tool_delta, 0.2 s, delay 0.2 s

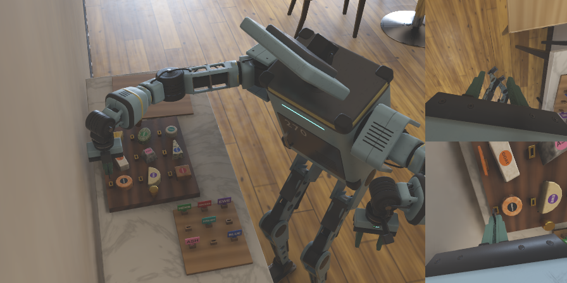R -338 1338 1296, 0 100 0, 97 0 24, 3. L 450 1259 939, 0 100 0, -99 0 16, 48. Base. Camera 1441, 1 68 73, 100 -1 0

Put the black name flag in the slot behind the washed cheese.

R499500527500500500497 L500500500 B500500500
